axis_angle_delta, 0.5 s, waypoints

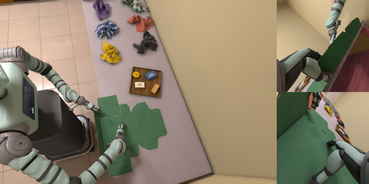R 489 -213 -2, 1 2 -100, 40 91 2, 81, tips 13 -31 89, 18 110 90, 4 111 91. L 372 -27 36, 52 -35 -78, -64 44 -63, 35, tips 12 -15 104, 18 -64 105, 4 -63 105. Base. Camera 446 -418 1180, 19 37 -91, 96 -25 10

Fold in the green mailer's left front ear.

right position: -0.2 -0.1 -1.1; rotation: -0.45 0.73 0.51 1.0; thumb: 0.1 0.3 0.3; index: 0.0 0.0 0.0; middle: 0.4 -1.2 0.6
left position: 4.8 -3.3 0.7; rotation: 0.33 0.29 -0.90 28.2; gripper: 3.6; thumb: 0.0 0.0 0.0; index: 0.0 0.0 0.0; middle: 0.0 0.0 0.0
base: 0.0 0.0 0.0
